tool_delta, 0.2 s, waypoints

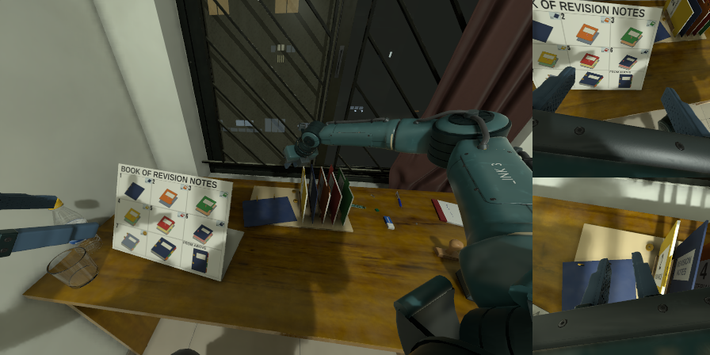R 100 349 624, -20 80 56, 95 2 31, 28. L -303 193 190, 31 63 71, 90 5 -44, 110. Base. Camera 1306, 0 55 84, 100 0 0

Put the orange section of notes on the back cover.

R487547472491497512500 L500500500
